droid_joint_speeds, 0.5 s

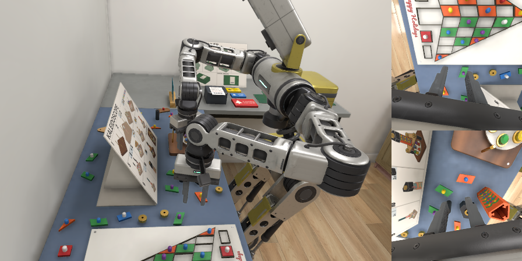R joints 98 8 -103 97 -83 77 -33, 376 38 119, 0 0 -100, -86 -51 0, 33. L joints 106 76 -106 113 -87 88 -67, 380 353 154, 0 0 -100, 97 -23 0, 35. Torso joints 377. Base. Camera 489 899 675, -15 -86 -49, -99 12 9

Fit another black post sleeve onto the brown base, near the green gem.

[-0.14, -0.39, -0.07, -0.46, -0.03, -0.06, -0.02, 0.70, 0.00, 0.00, 0.00, 0.00, 0.00, -0.01, -0.01, 0.68, -0.001, 0.000, 0.000, 0.000]
